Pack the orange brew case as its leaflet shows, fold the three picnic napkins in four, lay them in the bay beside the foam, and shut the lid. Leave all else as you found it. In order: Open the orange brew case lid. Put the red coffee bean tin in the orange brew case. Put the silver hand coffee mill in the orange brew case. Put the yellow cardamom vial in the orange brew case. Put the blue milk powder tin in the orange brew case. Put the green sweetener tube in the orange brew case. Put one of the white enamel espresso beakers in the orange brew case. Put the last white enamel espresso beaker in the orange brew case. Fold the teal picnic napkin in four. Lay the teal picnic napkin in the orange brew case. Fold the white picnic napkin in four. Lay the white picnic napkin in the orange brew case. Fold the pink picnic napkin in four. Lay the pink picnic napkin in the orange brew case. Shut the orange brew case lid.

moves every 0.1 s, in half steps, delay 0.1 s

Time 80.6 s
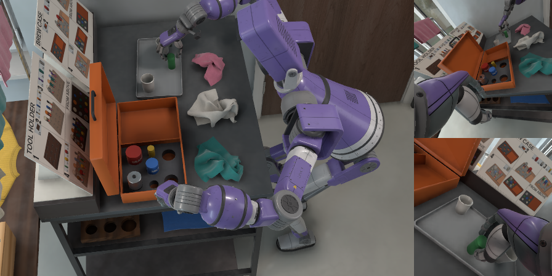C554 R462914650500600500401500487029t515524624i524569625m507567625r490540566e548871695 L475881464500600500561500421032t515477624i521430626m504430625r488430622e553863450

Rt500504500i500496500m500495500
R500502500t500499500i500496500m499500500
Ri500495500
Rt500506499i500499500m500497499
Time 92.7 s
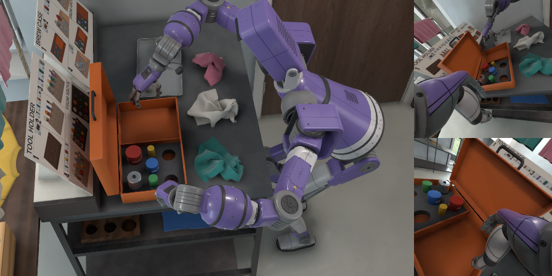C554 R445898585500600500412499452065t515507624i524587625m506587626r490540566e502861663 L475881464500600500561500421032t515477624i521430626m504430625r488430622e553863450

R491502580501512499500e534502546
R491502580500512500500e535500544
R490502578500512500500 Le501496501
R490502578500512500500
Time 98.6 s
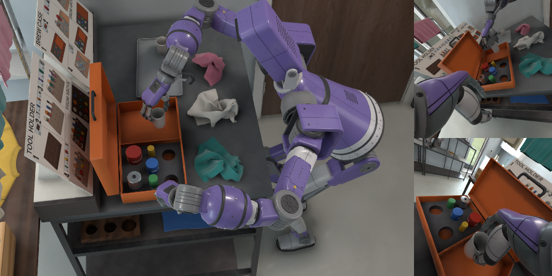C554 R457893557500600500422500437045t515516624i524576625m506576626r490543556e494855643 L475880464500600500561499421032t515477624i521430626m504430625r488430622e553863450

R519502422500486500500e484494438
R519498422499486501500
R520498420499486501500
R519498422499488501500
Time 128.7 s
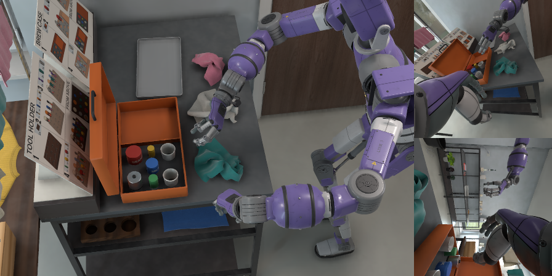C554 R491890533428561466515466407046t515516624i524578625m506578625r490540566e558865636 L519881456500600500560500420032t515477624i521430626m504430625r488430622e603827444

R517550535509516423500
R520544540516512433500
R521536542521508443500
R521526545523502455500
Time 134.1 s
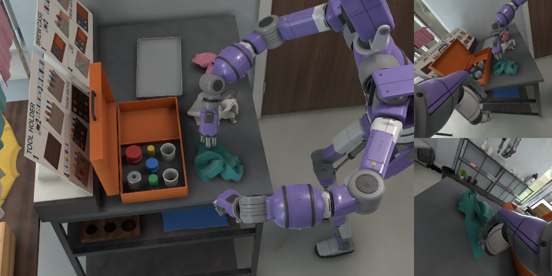C554 R503928556500600497486497401000t516548620i523555623m505553622r490540563e556864630 L519881456500600500560500420032t515477624i521430626m504430625r488430622e603827444

Rt499488505i501504502m501504504r500500503
Rt499492505i500500502m501502504
Rm501501503
Rt499500502i501498501m500497501
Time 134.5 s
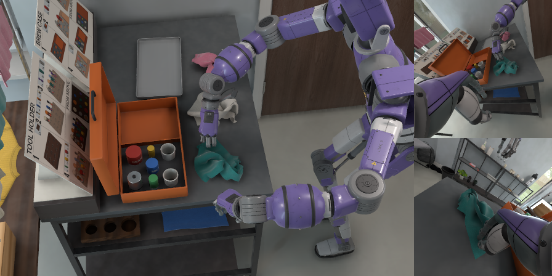C554 R503928556499600497486497401000t516542624i523555625m506554625r490540566e556864630 L519880457500600500560500420032t515477624i521430626m504430625r488430622e603827444

Rt499502501i501496500m500496500
Rt500503500i500495500m500495500
Rt500504500i500495500m500495500
Ri499494499m500495500
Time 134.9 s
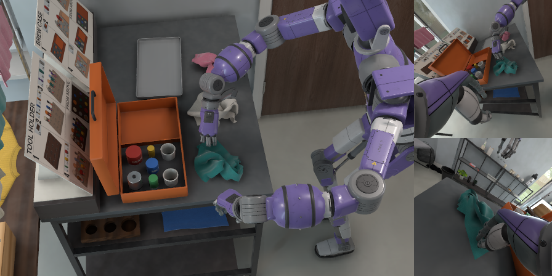C554 R503927556499600497486497401000t515543625i524552626m506551626r490540566e556864630 L519881457500600500560500420032t515477624i521430626m504430625r488430622e603827444

Rt500506498i499496498m500497498
Rt501518493i497490496m499492495r500500498
Rt503530487i495485494m498486492r500500497
Rt503532485i495485493m498485492
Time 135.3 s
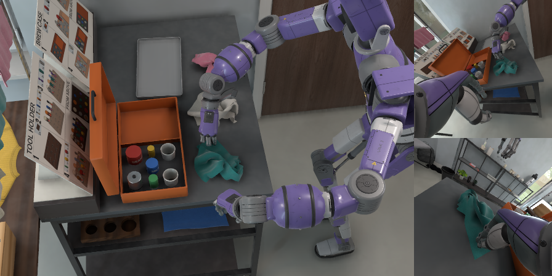C554 R503927556499600497486497401000t515544625i524549625m506548625r490540564e556864630 L519881457500600500560500420032t515477624i521430626m504430625r488430622e603827444

Rr500500497
Rr500500497
hold
Rr500500497
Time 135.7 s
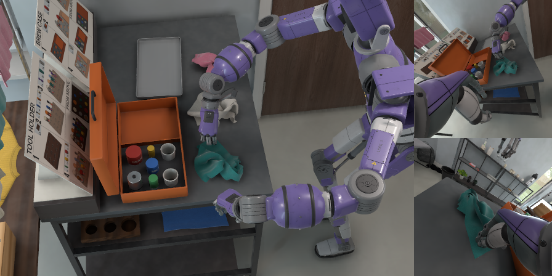C554 R503927556499600497486497401000t516545625i525549625m506546625r490540561e556864630 L519880457500600500560500420032t515477624i521430626m504430625r488430622e603827444

R500500500r500501497
hold
Rr500501498
Rr500501498
hold
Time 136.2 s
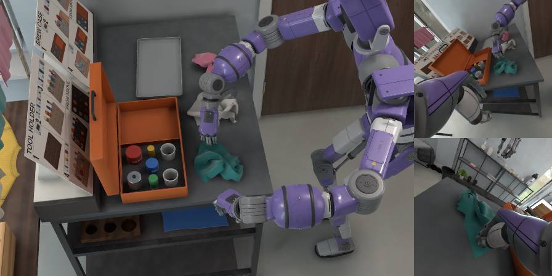C554 R503927556500600497486497401000t516546625i525549625m506546625r490542557e556864630 L519880456500600500560500420032t515477624i521430626m504430625r488430622e603827444

Rr500501499
Rr500501499
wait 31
R500490500
R500478500500498500500
R503470497500486500500
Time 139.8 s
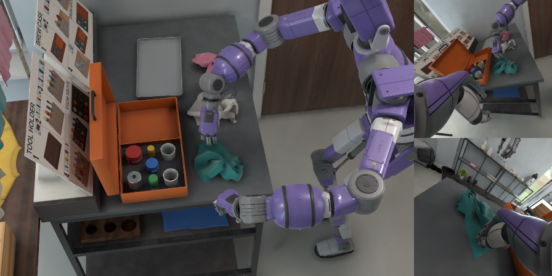C554 R503926556499600497487497401000t516546625i525549625m506546625r490543556e555863631 L519881456500600500560500420032t515477624i521430626m504430625r488430622e603827444

R507470496503472500500
R508470494503464500500
R508472497503464500500t499497500i499501500m500504501r500499503
R508472497503464500500t498497499i499502500m499505501r500498506
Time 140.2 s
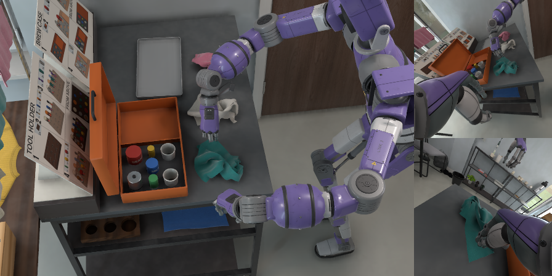C554 R504920555500600498506498400000t516546625i525549625m506546625r490543556e553860628 L519881456500600500560500420032t515477624i521430626m504430625r488430622e603827444

R507472496503466500500t498497499m499505501r500498507
R506482497503480500500t499500499m499502501r500499506
R501492499501492499500t499504498i499497499m500500499r500500503
Rm500499499r500500499
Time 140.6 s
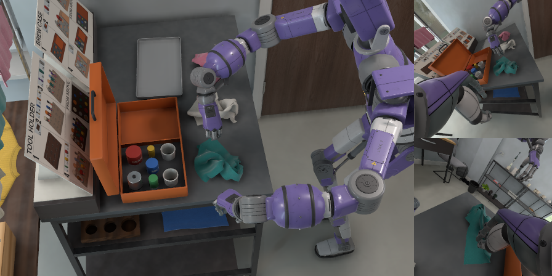C554 R506915555500600500525500403000t515543624i524551625m505550625r490541564e551858625 L519881456500600500560500420032t515477624i521430626m504430625r488430622e603827444

hold
Ri500498500m500499500r500500498
Rt500497501i501506502m500502501
Rt499481504i502522504m500514504r500496512
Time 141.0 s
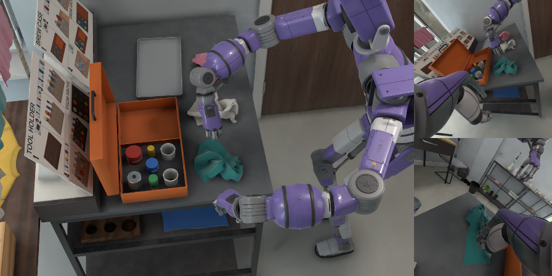C554 R505915555500600500525500403000t515543623i525551626m505550625r490541562e551857624 L519881456500600500560500420032t515477624i521430626m504430625r488430622e603827444

Rt497459503i499542501m500535505r499508542
Rt500451499i498543499m499545502r497544559
Rt501463496i497530496m498540497r498562547
Rt502479496i496515497m499523496r499558519
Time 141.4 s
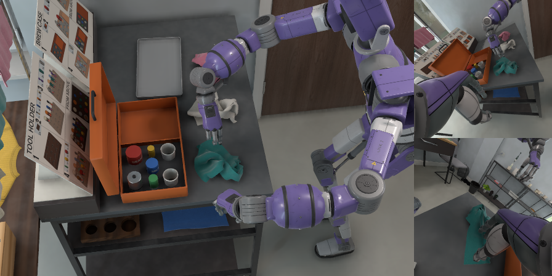C554 R505915555500600500525500403083t514497625i523594628m505594629r488574621e551857624 L519881456500600500560500420032t515477624i521430626m504430625r488430622e603827444

Ri498512497m499511497
Rm500505498r500513498
Ri500506498
hold
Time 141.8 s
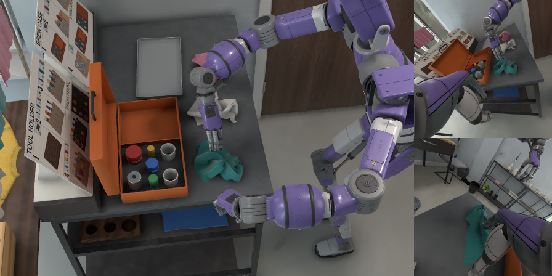C554 R505915555500600500525500403096t515488623i521603625m504606626r488605622e551857624 L519881456500600500560500420032t515477624i521430626m504430625r488430622e603827444

R501504499499498501500t500509501i500496500m500495500r500495500
R504510496499492501500t500515501i500490500m500489500r500489500
R507514493499488499500t500514501i500490500m500487500r500489500
R508516491499488499500t500506500i500493499m500488500r500489500
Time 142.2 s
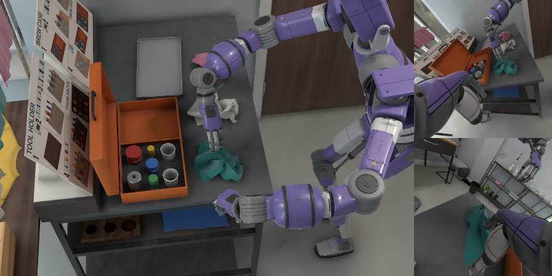C554 R506917554500600499528499404083t515499624i521596627m504599625r488598622e551858623 L519881457500600500560500420032t515477624i521430626m504430625r488430622e603827444

R510516490499488499500t500503500i500499499m500495500r500496500
R508516491499486499500t500503500m500499500r500496500
R507516493497488500500t500509500i500496500m500499500
R503516497t499500500i500497500m500498500
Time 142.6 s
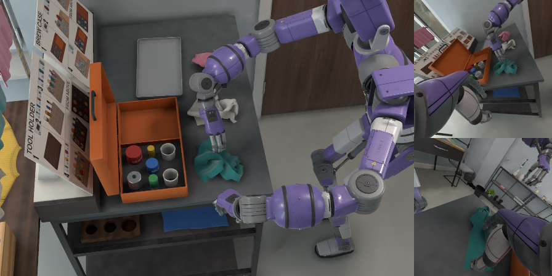C554 R508920552501600498537498407072t515504624i521592625m504591625r488591622e551859619 L519881457500600500560500420032t515477624i521430626m504430625r488430622e603827444

R500518500
R499516499t500496500
R500518500
R500518500
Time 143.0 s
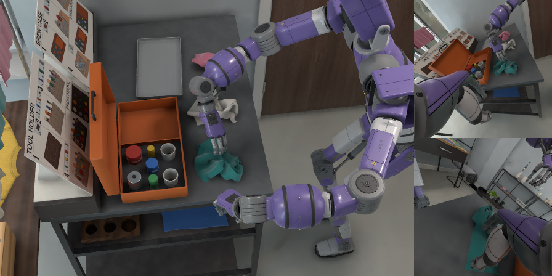C554 R508923552501600497538497408070t515504624i521589625m504589625r488590622e552861617 L519881457500600500560500420032t515477624i521430626m504430625r488430622e603827444

R500520500
R500518500
R500514500
R500508500
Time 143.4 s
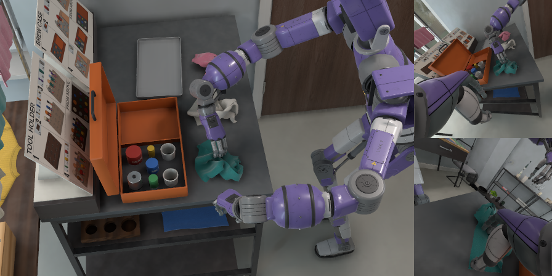C554 R508927552501600497538497408070t515504624i521589625m504589625r488590622e552862615 L519881456500600500560500420032t515477624i521430626m504430625r488430622e603827444

hold
hold
Rt500503500i500497500m500498500r500499500
R500504503500500500500t500508500i500492500m500492500r500493500
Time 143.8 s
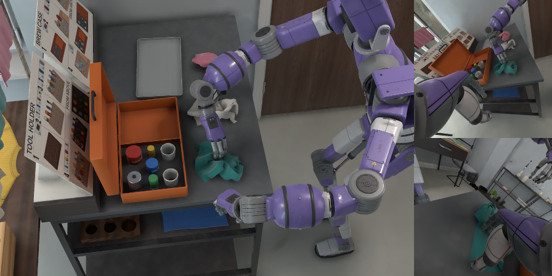C554 R508927552500600498538498408070t515504624i521589625m504589625r488590622e552862615 L519881456500600500560500420032t515477624i521430626m504430625r488430622e603827444

Rt500513500i500488500m500488500r500489500
R500504500t500505500i500499500m500499500r500493500
Rt500511500i500498500m500500499r500495500
R503504497499500499500t500515500i500496500m500500499r500496500
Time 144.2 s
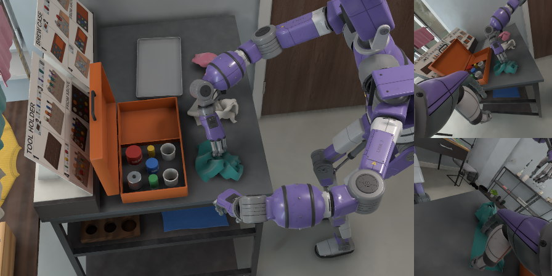C554 R508927552500600498538499408061t515506624i521582625m504583625r488581622e552862615 L519881457500600500560500420032t515477624i521430626m504430625r488430622e603827444

R501504499m500497500
Rt500513499
Rt500512499i500497500m500497501r500497500
Rt500512499i500497500m500497500r500497500
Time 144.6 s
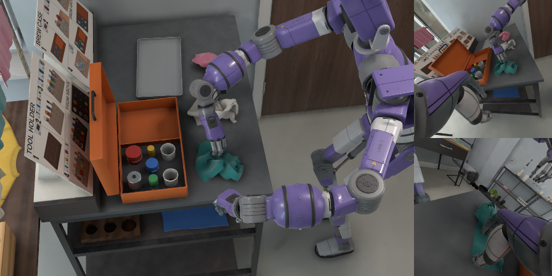C554 R507927552500600499538499408048t515514624i521576625m504580625r488577622e552862615 L519881457500600500560500420032t515477624i521430626m504430625r488430622e603827444

Rt501511499i500496500m500496500r500496500
Rt501511499m500496500r500496499
Ri500497499r500496499
Rm500497499r500496500
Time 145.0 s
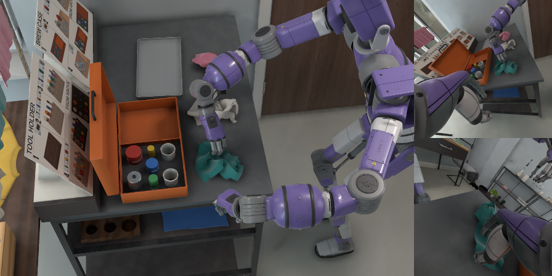C554 R507927552500600498538498408038t515520624i521571625m504575625r488572621e552862615 L519881457500600500560500420032t515477624i521430626m504430625r488430622e603827444

Rt500505500i500499500m500498500r500497500
Rt500503500
Ri500501501r499498500
Rm500499500
Rt500508499i500497500m500498500r500498500
Rt501511499i500495499m500497500
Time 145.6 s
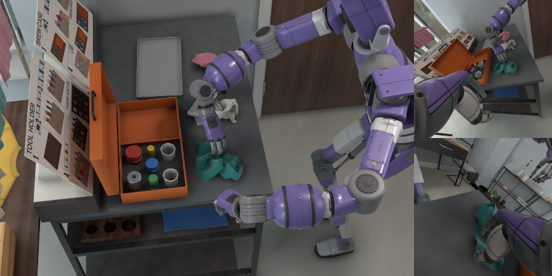C554 R507927552500600498538498408037t515520624i521571625m504573625r487569622e552862615 L519880457500600500560500420032t515477624i521430626m504430625r488430622e603827444

hold
Rt501512498i500496499m500497499r500498500
Rt501511498m500497499r500497500
Ri500497499r500497500
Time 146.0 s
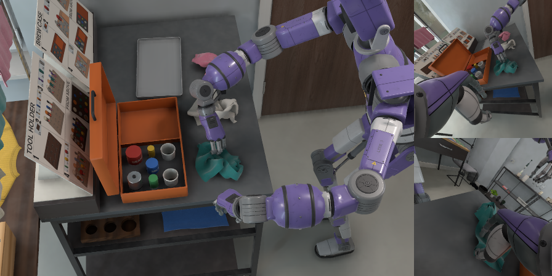C554 R507927552500600498538498408025t515527623i521566624m504569624r488567622e552862615 L519881457500600500560500420032t515477624i521430626m504430625r488430622e603827444

Ri500498500m500498500
Rt500505499i500498500m500498500r500498500
Rr500498500
Rt500504499i500498500m500498500r500498500
Rt500504499r500498500
Rt500504500i500498500
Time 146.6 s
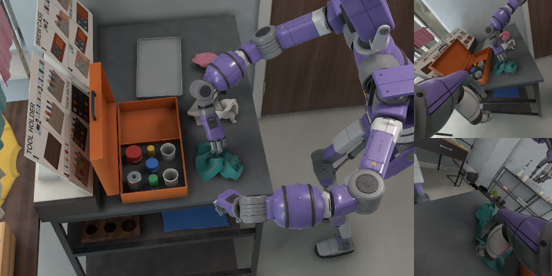C554 R508928552501600498538498408016t516533622i521562624m504566624r488563622e552862615 L519881457500600500560500420032t515477624i521430626m504430625r488430622e603827444

Rt500504500m500499500r500498500
Ri500498500m500498500
Rt500504499i500498500r500498500
R501498499t500505499i500498500m500498500r500498500
R501486499i500498500m500498500r500498500
R500470500r500498500e492484517
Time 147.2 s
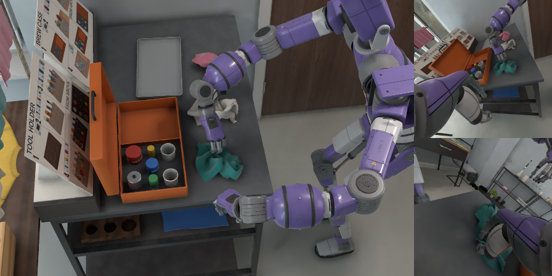C554 R508927552501600498538498408009t516537622i521559624m504563624r488560622e552862616 L519881456500600500560500420032t515477624i521430626m504430625r488430622e603827444

R499454501t500502500i500498500m500498500r500498500
R500446500500506500500t500502500m500498500r500498500
R500436494503518500500t500502500i500498500m500498500r500498500
R501444493504524501500t499494502i500502501m500501501r500498500
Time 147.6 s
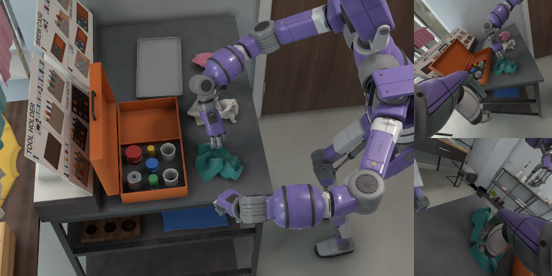C554 R508918552500600498535498406004t516540622i521557624m504561624r488558622e550857622 L519881456500600500560500420032t515477624i521430626m504430625r488430622e603827444

R501468496t499498502i500498501m500497501r500495500
Rr500495500
Rt500502501i500496500m500495500r500495500
Rt500504500i500495500m500495500
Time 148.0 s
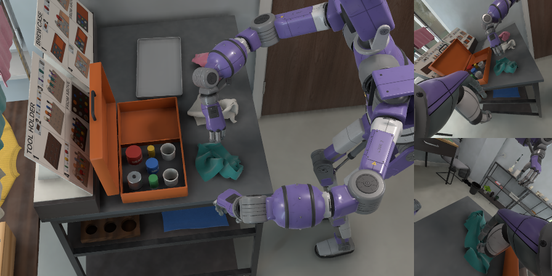C554 R508912551499600500527500404004t515537624i521556625m504558625r488553622e550856625 L519881456500600500560500420032t515477624i521430626m504430625r488430622e603827444

R500500500t500502500i500497500m500498500r500501500
Rt500492500i500509500m500507500r500508499
R499502501t500485500i500514500m500513500r500513500
R497502503500502500500t500481500i500516500m500516500r500517500
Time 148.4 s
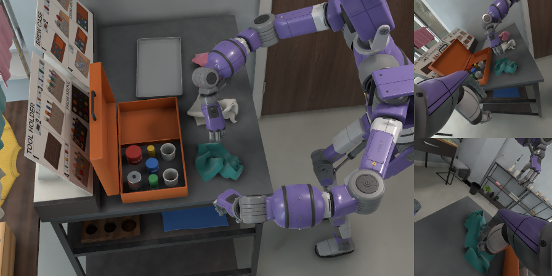C554 R508912551500600500527500404007t515536624i521557625m504559625r488556621e550856624 L519881457500600500560500420032t515477624i521430626m504430625r488430622e603827444

R497504503499502499500i500514500m500513500r500512500
R496502504r500511500
R497504503
R497502503
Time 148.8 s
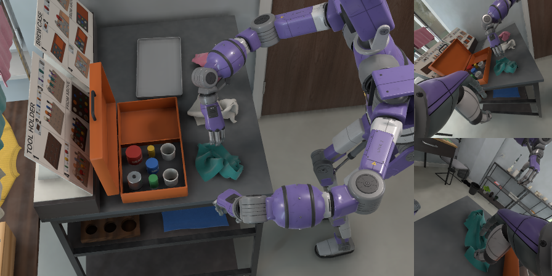C554 R507912552500600499526499403038t515520624i521573625m504574625r488572621e550857625 L519881457500600500560500420032t515477624i521430626m504430625r488430622e603827444

R497504503499502499500r500502500
R497502506
R497502506
R497512503499500501500
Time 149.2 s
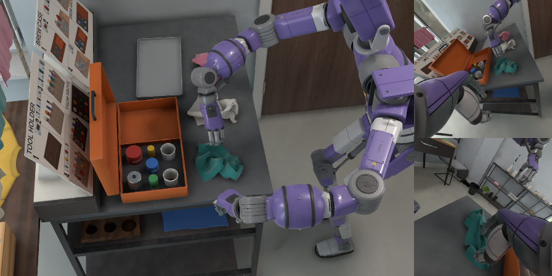C554 R507913553501600498525498403040t515519624i521574625m504575625r488575622e551857625 L519881456500600500560500420032t515477624i521430626m504430625r488430622e603827444

R500528500
R501538499
R500540500
R500540500
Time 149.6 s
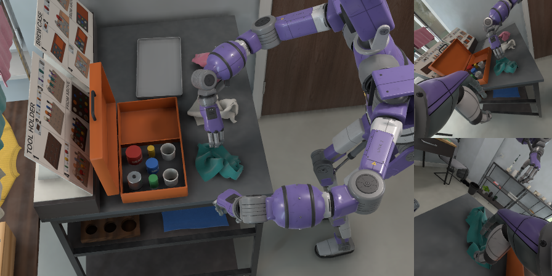C554 R507919553500600498525498403040t515519624i521574625m504575625r488575622e552860623 L519881456500600500560500420032t515477624i521430626m504430625r488430622e603827444

R500544500
R500538500
R500526500
R500512500
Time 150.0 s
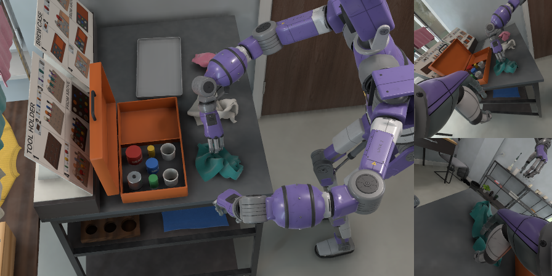C554 R507926553500600498525498403040t515519624i521574625m504575625r488575622e553863620 L519881457500600500560500420032t515477624i521430626m504430625r488430622e603827444

hold
Ri500499500
Rt500505500i500495500m500495500r500495500
hold
Ri500495500m500495500r500495500
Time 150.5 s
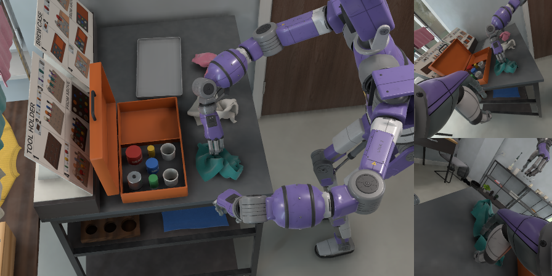C554 R507927553500600498525498403036t515520624i521571625m504572625r488573622e553863620 L519881456500600500560500420032t515477624i521430626m504430625r488430622e603827444

Rt500504500i500495500m500495500r500495500
Rt500504500i500495500m500495500r500495500
Rt500504500i500495500m500495500r500495500
Rt500505500i500495500m500495500r500495500
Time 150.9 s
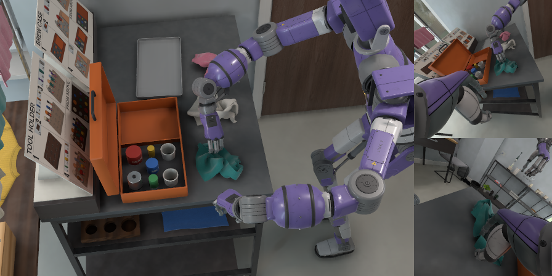C554 R507927553500600498525498403026t515524624i521565625m504566625r488567622e553863620 L519881457500600500560500420032t515477624i521430626m504430625r488430622e603827444

Rt500505500i500495500m500495500r500495500
Rt500506500i500495500m500495500r500495500
Rt500506500i500495500m500495500r500495500
Rt500506500i500494500m500495500r500495500
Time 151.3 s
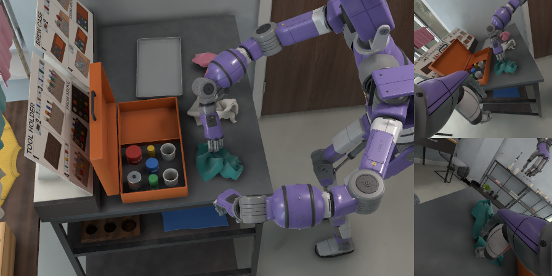C554 R507927553500600498525498403016t515528625i521559626m504560625r488561622e553863620 L519881457500600500560500420032t515477624i521430626m504430625r488430622e603827444

Rt500507500i500494500m500495500r500495500
Rt500508499i500494500m500495500r500495500
Rt500509499i500494499m500495500r500495500
Rt500508499i500494499m500495500r500495500
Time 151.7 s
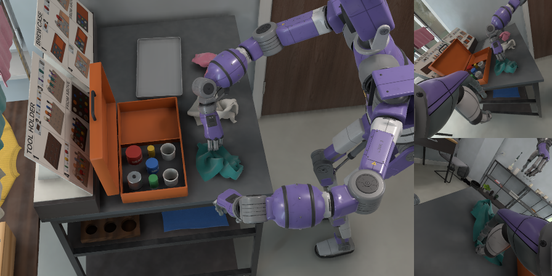C554 R507927553500600498525498403004t515534625i521553626m504554626r488555622e553863620 L519881457500600500560500420032t515477624i521430626m504430625r488430622e603827444

Rt500506500i500495499m500494500r500495500
Rt500507500m500494500r500495500
Rt500505499i500497499m500498499r500496500
Rt502517494i499490496m500495497
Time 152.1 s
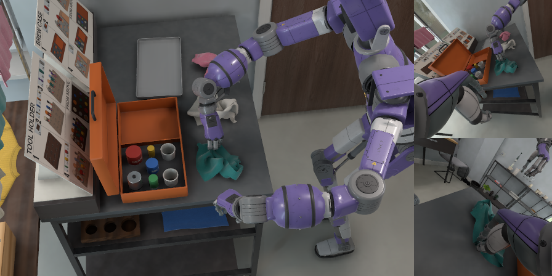C554 R507927552500600498525498403000t514537626i522551626m504550627r488549622e553863620 L519881456500600500560500420032t515477624i521430626m504430625r488430622e603827444

Rt503528488i498483493m501491495
Rt504534484i497480490m501489494
hold
Rt505533485
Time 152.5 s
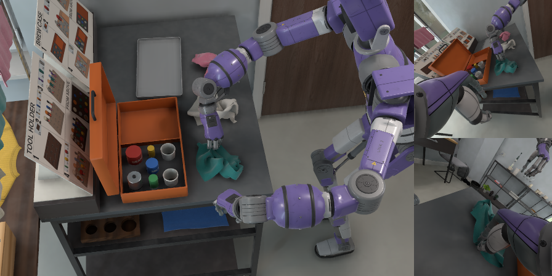C554 R507927553500600498525498403000t513538625i520551626m504550626r488547622e553863620 L519881456500600500560500420032t515477624i521430626m504430625r488430622e603827444

Ri498481491
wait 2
R500488500 Lt500503500i500497500m500497500r500496500
R500470500501502499500 Lt500509500i500491500m500491500r500491500
R500444494503508500500 Lt500512500i500488500m500488500r500487500
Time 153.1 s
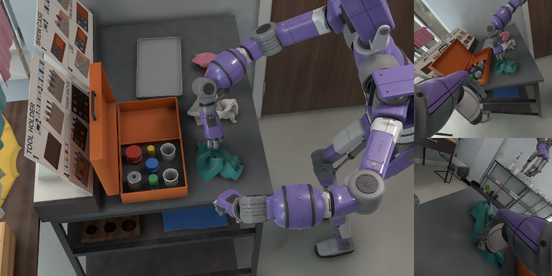C554 R507926553500600498525498403000t513540625i522549625m504550626r488547622e553862621 L519881456500600500560500420035t515478624i521429626m504428625r488428622e603827444

R502426489503516500500e488468533 Lm500490500
R505426486499520501500
R508432486493520499500 L501500501
R509434484490520499500 L507498507501494501500t500501500
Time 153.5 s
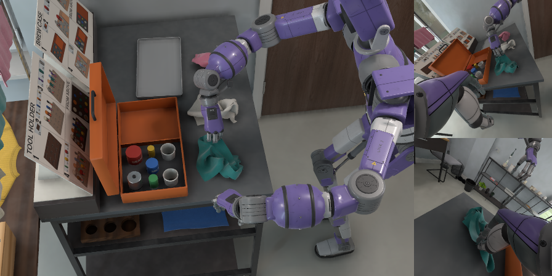C554 R507912551500600498514499401000t513540625i522549625m504550626r488547622e551857628 L519880456500600500560500420056t515488624i521418626m504417625r488416622e603827444

R508432483490522499500 L515496511504490504500
R511436483490522499500 L517494514503486506500
R509434481489522500500 L519494515503486506500
R509436484490522499500 L519496515504486504500
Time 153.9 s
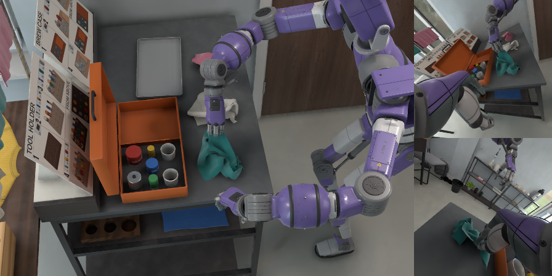C554 R509898547499600492499492400000t513540625i522549625m504550626r488547622e552854634 L522880459498600501566503425057t515489624i521418626m504417625r488416622e610827441

R508434486489522500500e498478523 L519496515506486505500
R508430491487518502500 L519496515506486505500
R508424497486516503500 L520494516506488505500
R509422503485514505500 L519494518504488504500
